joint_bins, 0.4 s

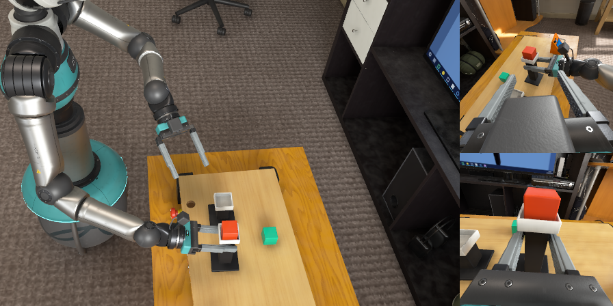R joints -2 22 23 78 94 -24 104, 492 -433 191, 98 -4 -20, -4 -100 0, 42. L joints 55 3 -78 96 31 -44 28, 388 -282 327, 36 -81 -47, -92 -40 -1, 80. Torso joints 14. Camera 315 -992 1227, 16 64 -76, 99 -13 9

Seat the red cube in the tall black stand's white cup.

128 128 128 128 128 128 128 188 128 128 128 128 128 128 128 255 128
